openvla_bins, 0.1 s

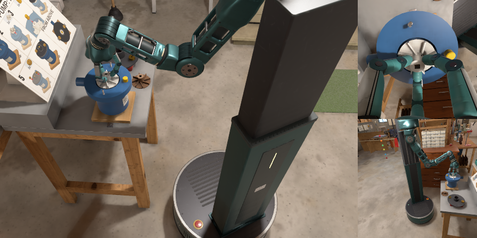R -256 -158 1182, 0 59 81, 73 55 -40, 21, tips 0 -19 151, 16 9 152, -16 9 152. Base. Camera 1050, 0 -59 -81

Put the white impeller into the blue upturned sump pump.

129 130 130 128 128 128 10 128 128 128 128 128 128 128 128 128 128 128 128
